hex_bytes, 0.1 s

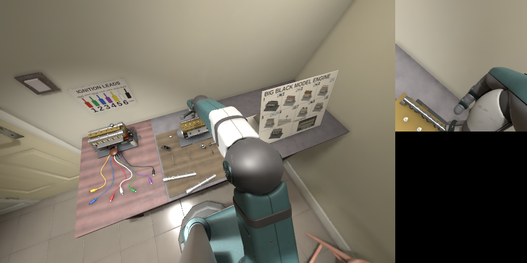R -29 625 476, 2 100 1, -30 -1 96, 5, tips 15 32 125, 15 62 126, 6 44 74. Base. Head 71 60. Camera 1709, 0 87 50, 100 0 0

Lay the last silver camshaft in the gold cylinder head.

7E07D880285088D8C6E898017D57FE801834800800800800800800800800800
